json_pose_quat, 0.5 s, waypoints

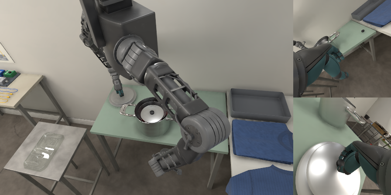R -36 -418 44, -1 0 -100, 32 95 -1, 23, tips 14 28 124, 24 66 125, 6 66 125, -10 42 56. L 36 391 217, 1 2 -100, 71 71 2, 47, tips 15 -16 124, 24 -78 125, 7 -78 125, -10 -41 66. Base. Camera 273 771 1171, -29 -64 -71, -86 51 -11
{"right": {"position": [-0.036, -0.418, 0.044], "rotation": [0.005, -0.165, -0.986, 0.002], "gripper": 0.023, "thumb": [0.014, 0.028, 0.124], "index": [0.024, 0.066, 0.125], "middle": [0.006, 0.066, 0.125], "ring": [-0.010, 0.042, 0.056]}, "left": {"position": [0.036, 0.391, 0.217], "rotation": [0.001, -0.383, -0.924, -0.009], "gripper": 0.047, "thumb": [0.015, -0.016, 0.124], "index": [0.024, -0.078, 0.125], "middle": [0.007, -0.078, 0.125], "ring": [-0.010, -0.041, 0.066]}, "base": [0.000, 0.000, 0.000]}

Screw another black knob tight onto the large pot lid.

{"right": {"position": [-0.035, -0.421, 0.043], "rotation": [0.001, -0.677, -0.736, 0.001], "gripper": 0.008, "thumb": [0.017, 0.054, 0.115], "index": [0.022, 0.053, 0.121], "middle": [0.005, 0.053, 0.120]}, "left": {"position": [0.036, 0.392, 0.217], "thumb": [0.015, -0.015, 0.124], "ring": [-0.010, -0.041, 0.065]}}
